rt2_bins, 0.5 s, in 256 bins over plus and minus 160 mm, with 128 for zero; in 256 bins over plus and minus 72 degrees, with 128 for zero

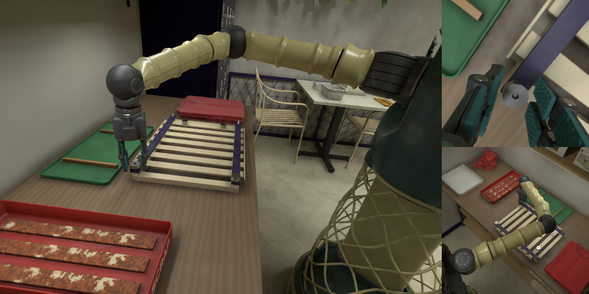R 739 -610 66, 0 0 -100, -88 47 0, 36. Base. Camera 971 -38 457, -62 -61 -49, -73 68 8

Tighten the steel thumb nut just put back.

0 128 128 128 128 128 225 173 128 128 128
